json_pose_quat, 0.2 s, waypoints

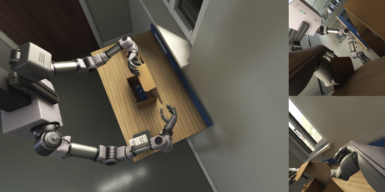R 661 -231 987, -5 98 -20, 99 8 12, 28, tips 15 25 125, 22 68 125, 5 68 125, -13 68 122, -33 69 109. L 617 52 1031, 41 -89 20, 91 39 -13, 41, tips 14 -19 125, 23 -74 125, 5 -74 125, -13 -75 122, -34 -75 110. Base. Camera 456 -486 2026, 11 34 -93, 93 -38 -3
{"right": {"position": [0.661, -0.231, 0.987], "rotation": [0.430, -0.496, -0.595, -0.463], "gripper": 0.028, "thumb": [0.015, 0.025, 0.125], "index": [0.022, 0.068, 0.125], "middle": [0.005, 0.068, 0.125], "ring": [-0.013, 0.068, 0.122], "little": [-0.033, 0.069, 0.109]}, "left": {"position": [0.617, 0.052, 1.031], "rotation": [0.624, 0.302, 0.555, -0.460], "gripper": 0.041, "thumb": [0.014, -0.019, 0.125], "index": [0.023, -0.074, 0.125], "middle": [0.005, -0.074, 0.125], "ring": [-0.013, -0.075, 0.122], "little": [-0.034, -0.075, 0.110]}, "base": [0.000, 0.000, 0.000]}

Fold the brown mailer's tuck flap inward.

{"right": {"position": [0.660, -0.231, 0.987], "rotation": [0.430, -0.496, -0.595, -0.464], "index": [0.022, 0.069, 0.125]}, "left": {"position": [0.617, 0.053, 1.029], "rotation": [0.636, 0.312, 0.541, -0.453], "gripper": 0.040, "thumb": [0.015, -0.019, 0.125], "index": [0.023, -0.071, 0.125], "middle": [0.005, -0.075, 0.125], "ring": [-0.014, -0.074, 0.122], "little": [-0.033, -0.075, 0.110]}}
